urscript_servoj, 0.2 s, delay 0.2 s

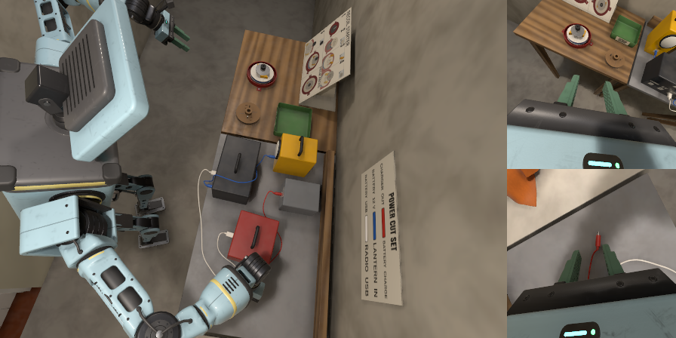R joints 124 67 -121 92 -100 94 154, 420 -546 884, -30 -39 -87, -78 63 -1, 40. L joints 81 104 -48 132 -96 50 26, 438 418 1089, 70 -14 -70, -20 -98 0, 45. Torso joints 433. Base. Camera 378 -464 1912, 20 34 -92, 96 -27 11
servoj([2.1614, 1.1697, -2.1204, 1.6030, -1.7527, 1.6434, 2.6908]) # right
rq_move(161) # right
servoj([1.4185, 1.8227, -0.8447, 2.3094, -1.6705, 0.8695, 0.4523]) # left
rq_move(151) # left
set_torso([0.433])
set_base([0.000, 0.000, 0.0000])

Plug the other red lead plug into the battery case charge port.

servoj([2.0906, 1.1712, -2.1013, 1.5181, -1.6591, 1.6300, 2.8500]) # right
set_base([0.000, 0.000, -0.0001])
